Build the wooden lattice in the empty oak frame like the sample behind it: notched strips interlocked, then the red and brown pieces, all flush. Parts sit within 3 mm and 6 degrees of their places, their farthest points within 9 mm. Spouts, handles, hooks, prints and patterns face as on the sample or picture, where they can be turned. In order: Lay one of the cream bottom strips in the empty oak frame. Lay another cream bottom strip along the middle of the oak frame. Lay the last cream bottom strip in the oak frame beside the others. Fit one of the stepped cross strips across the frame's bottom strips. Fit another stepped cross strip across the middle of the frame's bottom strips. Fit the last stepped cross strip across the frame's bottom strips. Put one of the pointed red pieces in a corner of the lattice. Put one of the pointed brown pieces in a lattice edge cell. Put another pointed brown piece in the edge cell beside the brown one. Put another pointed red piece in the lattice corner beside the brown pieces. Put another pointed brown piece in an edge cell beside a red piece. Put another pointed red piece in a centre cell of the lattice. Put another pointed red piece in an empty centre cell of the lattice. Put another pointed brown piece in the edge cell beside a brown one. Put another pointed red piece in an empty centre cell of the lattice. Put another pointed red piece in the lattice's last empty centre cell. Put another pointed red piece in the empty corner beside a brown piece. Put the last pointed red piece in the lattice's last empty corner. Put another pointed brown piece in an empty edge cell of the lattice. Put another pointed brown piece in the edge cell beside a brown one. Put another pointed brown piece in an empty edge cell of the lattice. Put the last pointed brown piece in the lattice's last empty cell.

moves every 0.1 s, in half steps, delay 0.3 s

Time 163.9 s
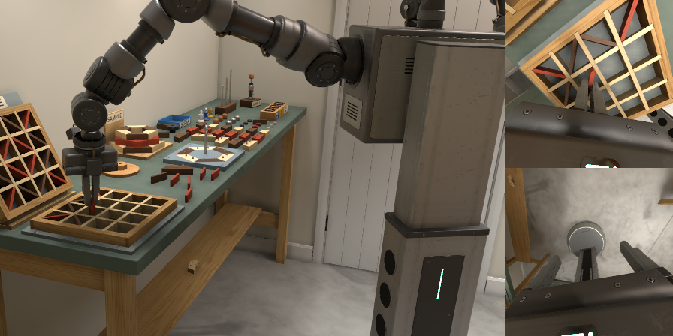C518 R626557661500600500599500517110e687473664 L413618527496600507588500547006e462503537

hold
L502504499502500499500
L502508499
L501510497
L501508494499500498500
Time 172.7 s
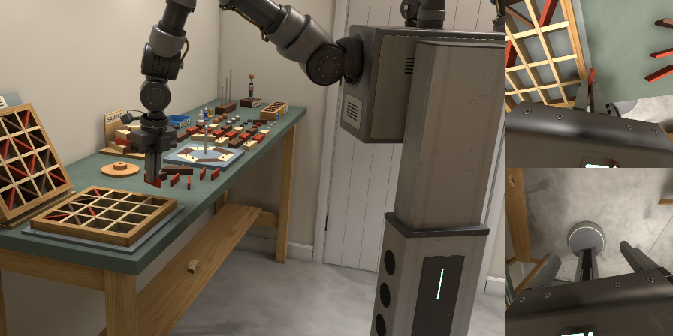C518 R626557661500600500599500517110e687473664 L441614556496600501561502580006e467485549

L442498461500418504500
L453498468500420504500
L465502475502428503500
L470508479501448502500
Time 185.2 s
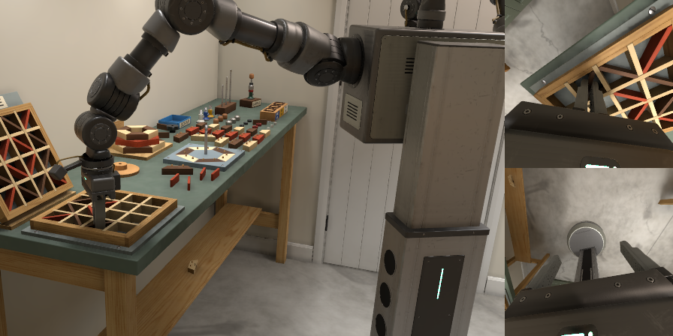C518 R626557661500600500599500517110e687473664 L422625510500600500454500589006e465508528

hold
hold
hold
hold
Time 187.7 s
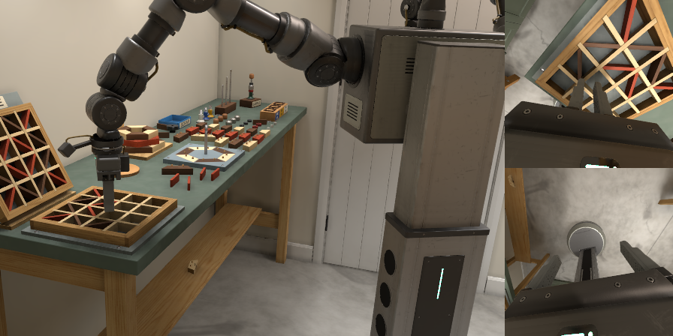C518 R626557661500600500599500517110e687473664 L427616519500600499475500597018e467498532

L548500600500566500500
L548498600500566500500
L548500600502566499500
L547500598502566499500
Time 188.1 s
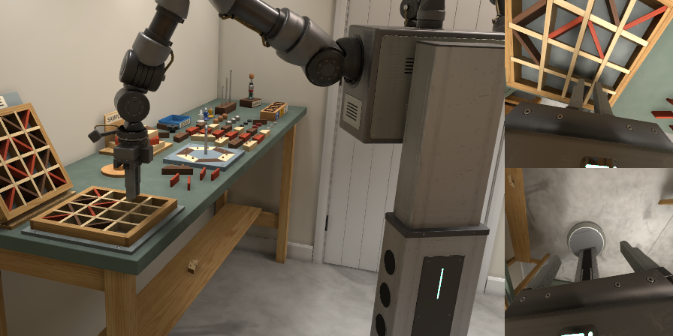C518 R625557661500600500599500517110e687473664 L436617540499600500522501598018e466490542

L548500600499566498500
L547500598500566500500
L548500600500568500500
L548500600502568499500
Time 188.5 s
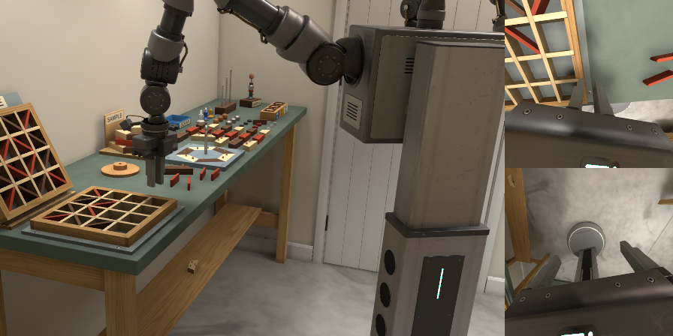C518 R625557661500600500599500517110e687473664 L446616560500600500564500577018e466487551

L546500594499568498500
L541504585500562500500
L532508568502548499500
L524514549502532499500
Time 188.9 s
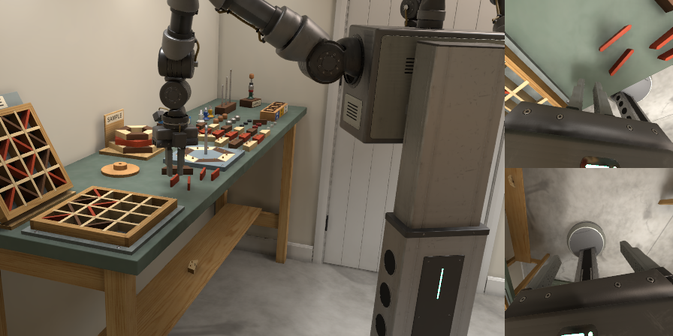C518 R626557661500600500599500517110e687473664 L455616581500600500592500538018e464487560

L513518527
L507520515
L502512506
hold
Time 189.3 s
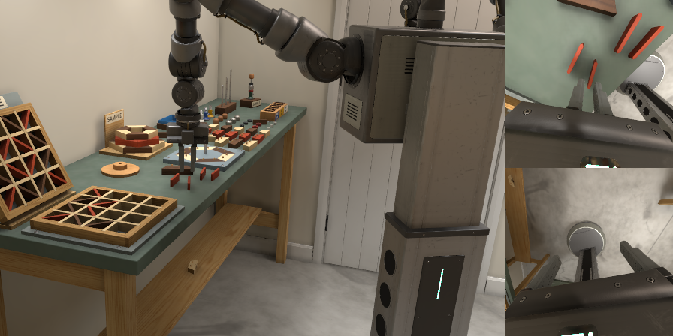C518 R625557661500600500599500517110e687473664 L461618593500600500600500508018e461491567

L500500500500500500500
hold
hold
hold
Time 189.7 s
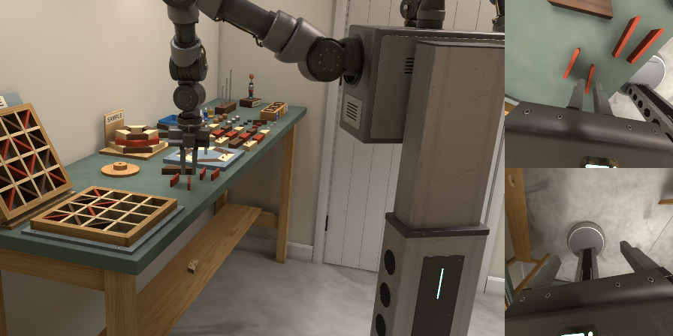C518 R625557661500600500599500517110e687473664 L461621594500600500600500508018e459494568

hold
L503506501
L503514501
L502524499
L499530498
L501528497
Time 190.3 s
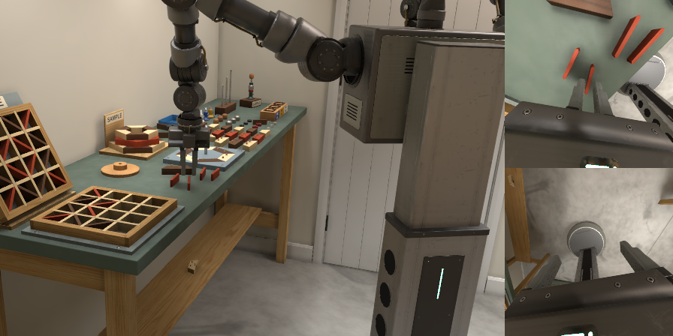C518 R626557661500600500599500517110e687473664 L462622595500600500600500508018e459495568

L502520499500500500482
L502510499
hold
hold
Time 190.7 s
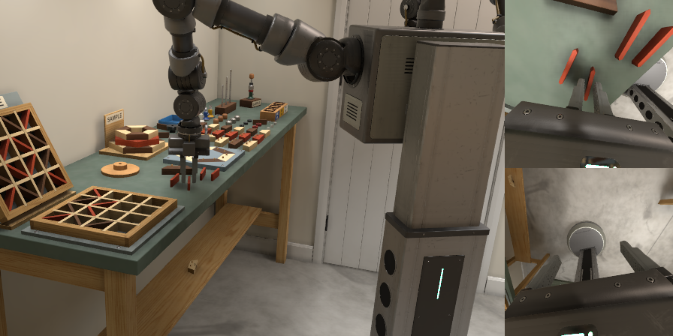C518 R625557661500600500599500517110e687473664 L462627594500600500600500508018e456500568

hold
hold
hold
hold
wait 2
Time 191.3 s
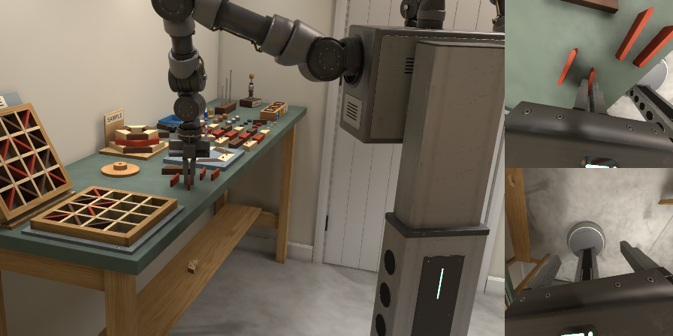C518 R625557661500600500599500517110e687473664 L462628594500600500600500508006e456501568

L500494500
L500466500
L500438496500498500500
L490430478500482500500
L478442455501464502500
L462466427502442503500
L451488406502426503500
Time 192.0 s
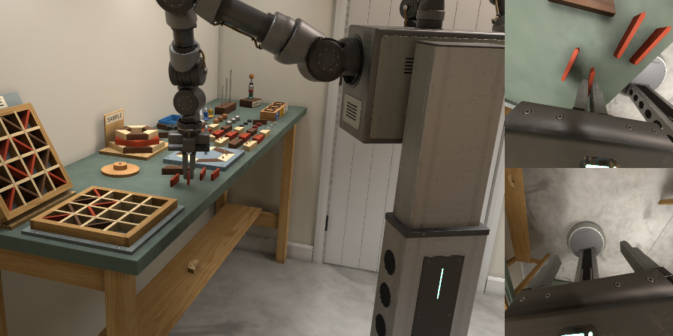C518 R625557661500600500599500517110e687473664 L461622594500600500600500508006e459495568

L446500397502418503500
L444500395502418503500
L446498394500416504500
L449498395500418504500
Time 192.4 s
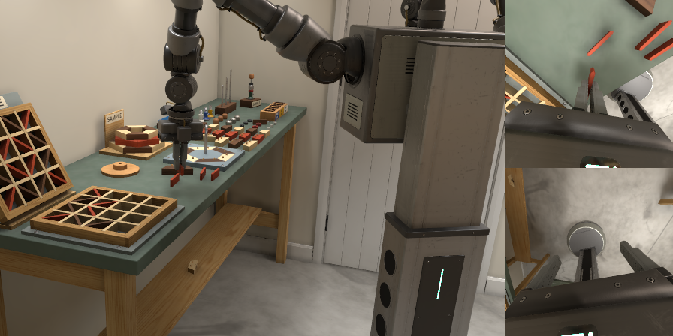C518 R626557661500600500599500517110e687473664 L455614581498600501590501544006e465485559

L449498395500418504500
L446498394502418503500
L445500393503416505500
L448500398502418506500
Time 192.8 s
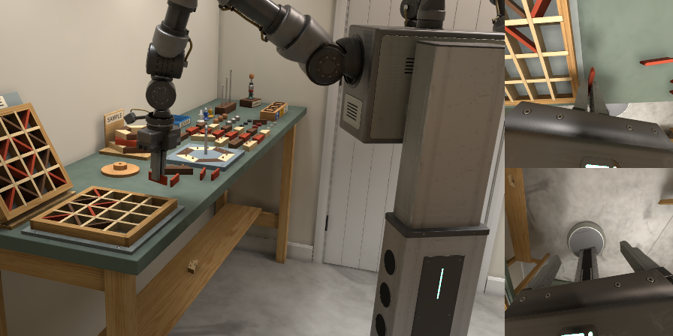C518 R626557661500600500599500517110e687473664 L444614559495600500550502587006e468485549

L455500408500420504500
L462500422500426504500
L471506440501446502500
L478512455501468502500
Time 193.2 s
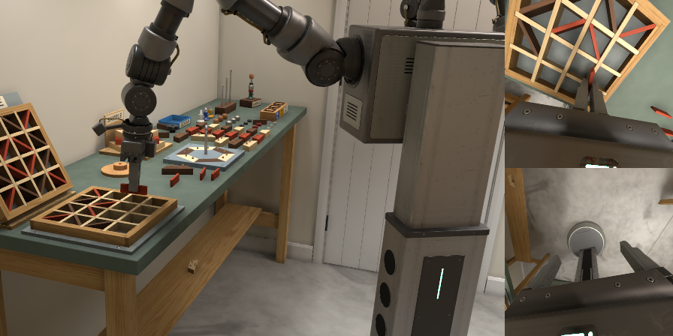C518 R625557661500600500599500517110e687473664 L433614538493600499493501600006e469488540

L485520474500486500500
L491524487
L497516495
L499506498
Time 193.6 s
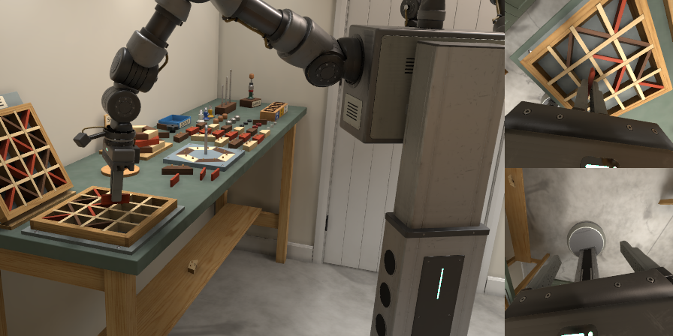C518 R626557661500600500599500517110e687473664 L427615524492600497455500589006e469493534

hold
hold
hold
L500500500
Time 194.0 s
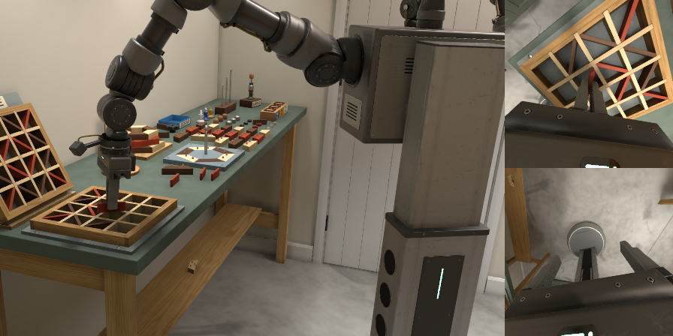C518 R625557661500600500599500517110e687473664 L426618522493600496453500588006e467496533

hold
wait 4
L500504500
L500508500
L501510502
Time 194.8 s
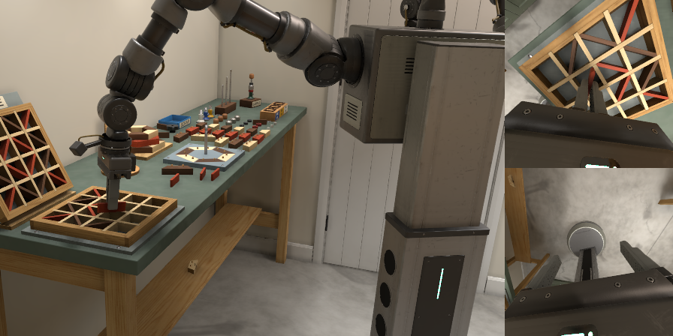C518 R625557661500600500599500517110e687473664 L426618522493600496453500589006e467496533

L504508502
L506508501
L506508501501500494500
L501508502505500492500
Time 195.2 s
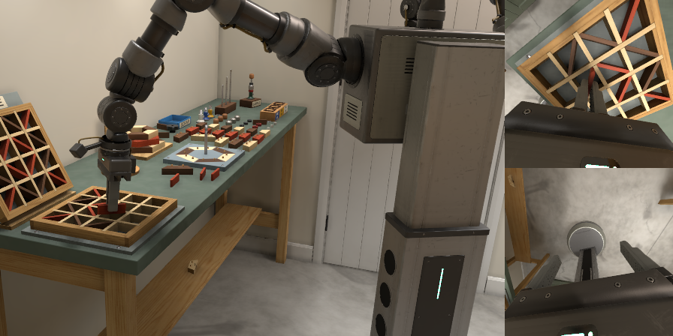C518 R625557661500600500599500517110e687473664 L426620523493600496453500589006e467497533

L498510501505500492500
L498512501503500493500
L500512500
L500512500502498496500
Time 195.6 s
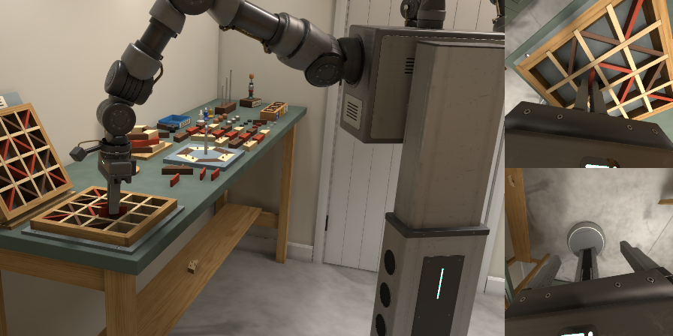C518 R626557661500600500599500517110e687473664 L426621523495600497453500589006e466499533

L500512500
L500512500
L500512500
L500510500
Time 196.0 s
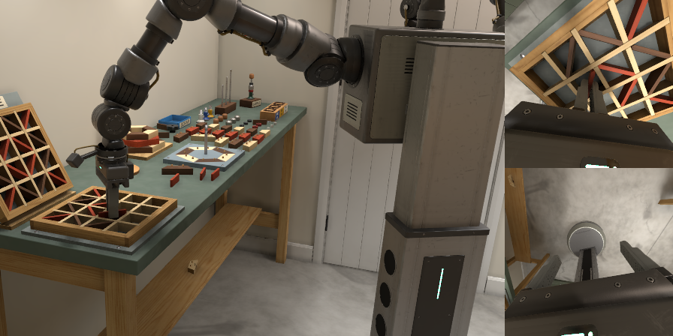C518 R625557661500600500599500517110e687473664 L426624523499600499453500588006e465502533

L500508500
hold
hold
hold
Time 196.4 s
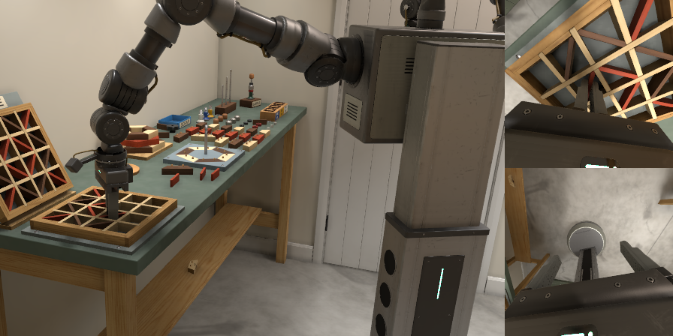C518 R626557661500600500599500517110e687473664 L426626523500600500453500588006e464504533

L497502499
hold
hold
hold
L500500500
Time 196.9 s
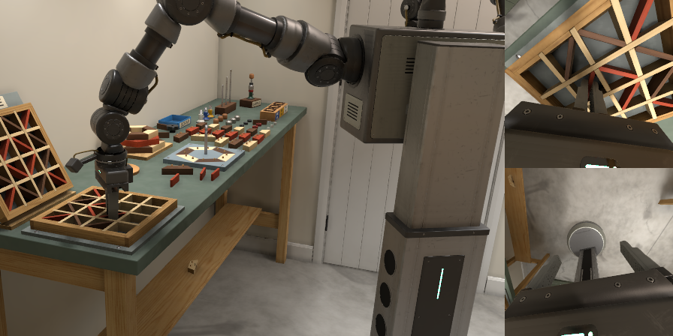C518 R626557661500600500599500517110e687473664 L426626523500600500453500588006e464504533

hold
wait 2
L500500500500500500510
L500500500500500500509
hold
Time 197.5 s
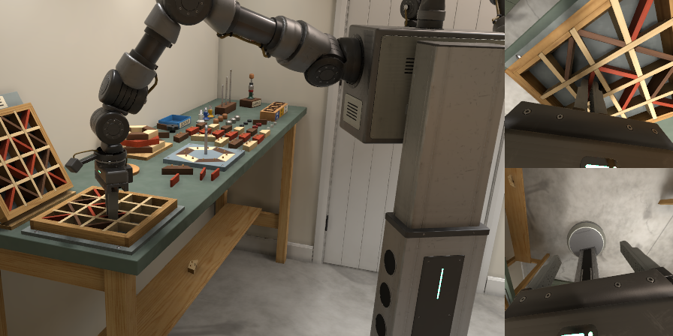C518 R625557661500600500599500517110e687473664 L426626523500600500453500588006e464503533

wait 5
L500498500
L501478502
L504452507500502500500
L511448528500524500500
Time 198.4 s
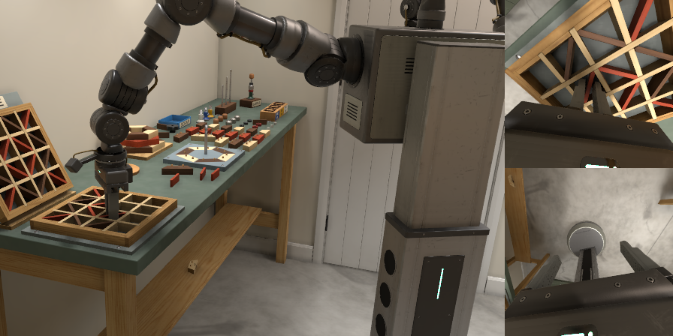C518 R625557661500600500599500517110e687473664 L426626523500600500453500588015e464504533

L520462556500550500503
L527484583500570500500
L531496596500582500500
L533502603499586498500
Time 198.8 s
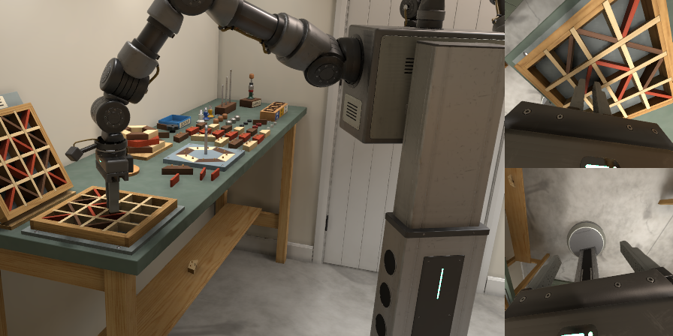C518 R625557661500600500599500517110e687473664 L427619525500600500458500591015e466497534

L536500603501588497500
L535500601502586499500
L536498603502586499500
L536500603500588500500
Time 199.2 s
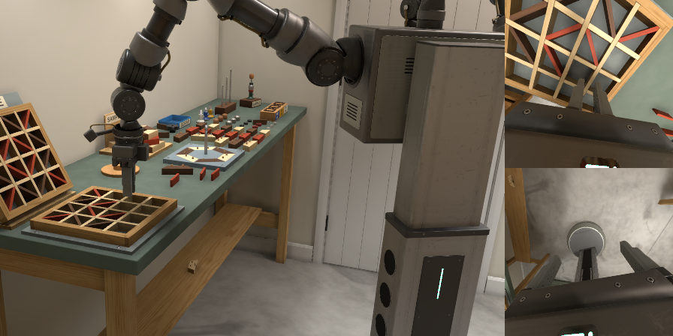C518 R625557661500600500599500517110e687473664 L432617543499600499512501599018e465491545

L533500603500586500500
L533500603500586500500
L533500603500586500500
L533500600500586500500
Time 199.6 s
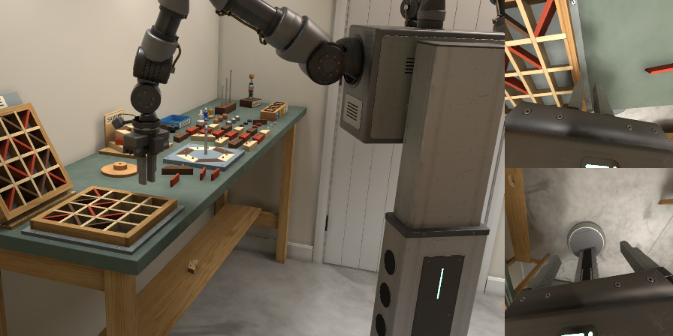C518 R626557661500600500599500517110e687473663 L439617564500600500567500575018e464488555

L534500597502586499500
L527504583502574499500
L521510562500558500500
L513516539500536500500
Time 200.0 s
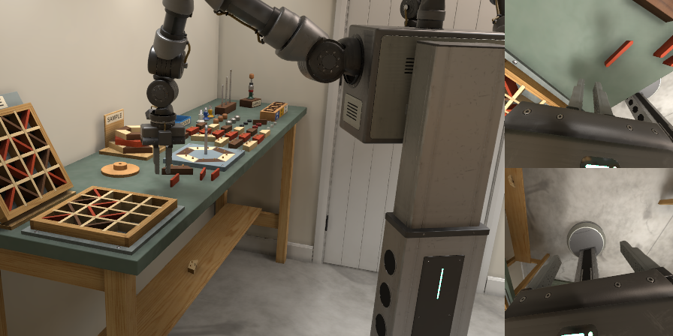C518 R625557661500600500599500517110e687473664 L446617585499600500597501523018e462489565

L508522523
L504518509
hold
L500502500
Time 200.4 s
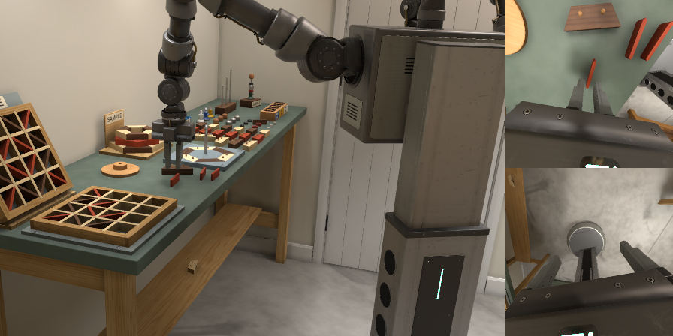C518 R625557661500600500599500517110e687473663 L451618599499600500598500480018e460492573

hold
hold
hold
L500512500
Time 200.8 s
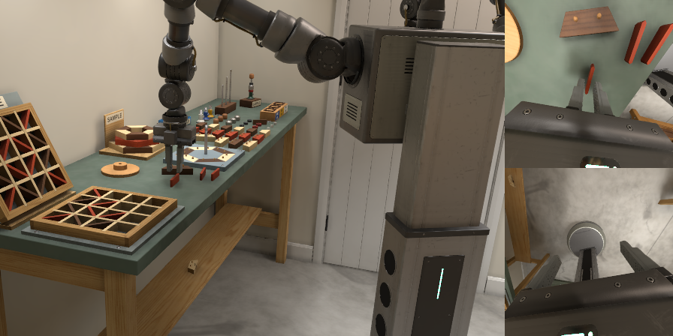C518 R625557661500600500599500517110e687473664 L451621600500600500598500479018e459494573

L502526499
L502534499
L500532500
L502520499
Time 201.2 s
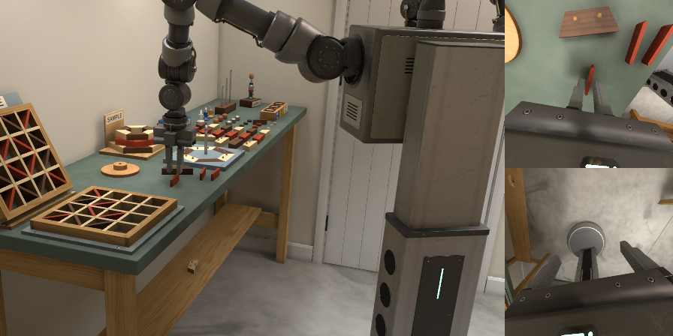C518 R626557661500600500599500517110e687473664 L451623600500600500598500479018e458495573

hold
hold
L500498500500500500482
L500500500
